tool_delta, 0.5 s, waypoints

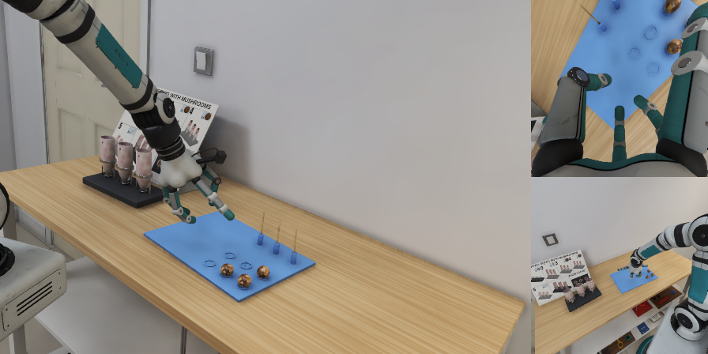R -106 437 965, 39 90 20, -79 44 -42, 49, tips 0 -33 146, 112 -36 130, 19 27 147, -19 26 147, -113 -37 129. Base. Camera 1372, 4 34 94, 99 -11 0

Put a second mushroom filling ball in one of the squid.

R608501536499510523501t500500500i500500500m500500500r500501500l501500500 B500500500
